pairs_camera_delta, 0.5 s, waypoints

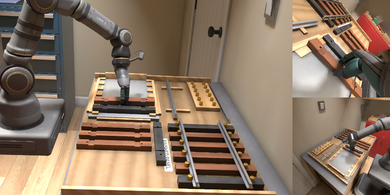R -79 4 1239, -5 82 56, 8 57 -82, 21, tips 14 25 106, 18 59 107, 3 58 108. Base. Camera 578, 6 -91 -41

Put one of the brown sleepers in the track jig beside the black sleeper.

position x=+0 y=+5 z=+0 rotation rx=-3.7 ry=-0.5 rz=+0.5 grip=-14 thumb thumb_x=+0 thumb_y=+16 thumb_z=-4 index index_x=+0 index_y=-7 index_z=-2 middle middle_x=+0 middle_y=-7 middle_z=-2 | base forward=+0 left=+0 turn_left=+0.0
